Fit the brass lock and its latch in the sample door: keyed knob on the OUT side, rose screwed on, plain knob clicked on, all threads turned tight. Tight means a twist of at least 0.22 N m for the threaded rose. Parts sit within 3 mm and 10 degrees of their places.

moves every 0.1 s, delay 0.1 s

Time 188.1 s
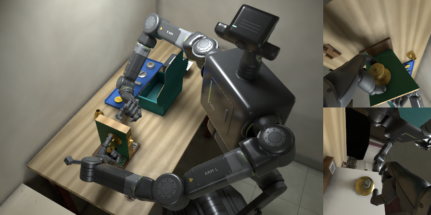C548 R462744453460519410581462456029t515517607i516578607m506544572r490541564l478540557e499686543 L449754427526505597498400505071t515495624i524408625m506410625r490459563l478460556e508708351

R502460501m500500501 L489498476t500501500
R502468501m500500501r500500502l501500501 L485493471r500500502l501500502
R502477501 L485486470
R501488500 L488472475
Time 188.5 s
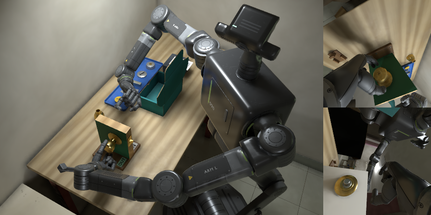C548 R462730454460519410581462456029t515516607i516578607m506543574r490541566l478540559e506682548 L444753418526505597498400505070t515496624i524411625m506410625r490459566l478460558e506705354

Rl500499501 L492457482l500501501
L496445489
L498438493e497470480
L500435496e497467483
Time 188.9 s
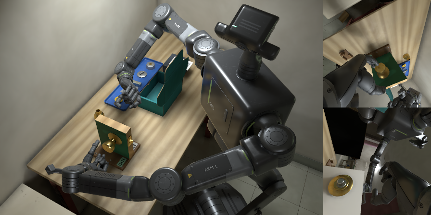C548 R462729454460519410581462456029t515516607i516578607m506543574r490541566l478539560e507682548 L440736411526505597498400506070t515496624i524411625m506410625r490459566l478461560e505696348

L500436497
L500440497
L500448498
L501464498
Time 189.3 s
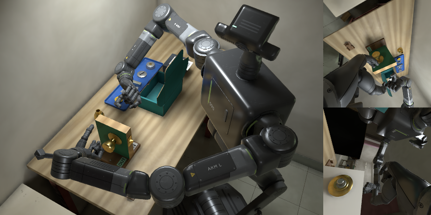C548 R462729454460519410581462456029t515516607i516578607m506543574r490541566l478539560e507682548 L439712410525505597498400506070t515496624i524411625m506411625r490459566l478461560e504684344

L501477499
L502489499
hold
hold
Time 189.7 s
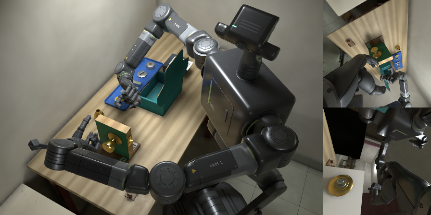C548 R462729454460519410581462456029t515516607i516578607m506543574r490541566l478539560e507682548 L439704410526505597498400506070t515496624i524411625m506411625r490459566l478461560e503682344

hold
B499497498
B495490491
B489479481
B484468472
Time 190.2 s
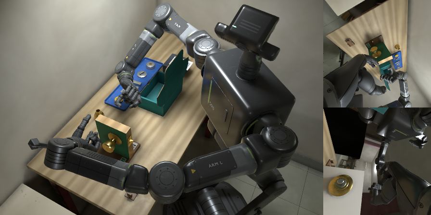C548 R462729457459519411581462454029t515516607i516578607m506543574r490541566l478539560e510682554 L439704413527504596498400505070t515496624i524411625m506411625r490459566l478461560e502682350

B479458463
B475451457
B471447452
B471446452
